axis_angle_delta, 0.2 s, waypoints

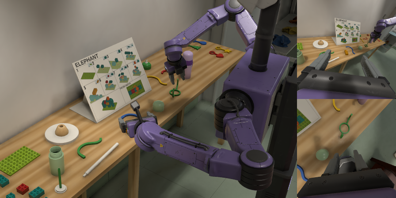R 459 -249 158, -2 -37 -93, -64 -71 30, 44. L 385 326 286, 63 -71 -32, -72 -68 10, 94. Base. Camera -182 1403 1120, 37 -77 -52, -89 -46 4

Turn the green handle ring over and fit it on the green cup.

right position: 0.9 -0.5 -1.9; rotation: -0.54 -0.54 -0.65 16.2
left position: 0.0 0.0 0.0
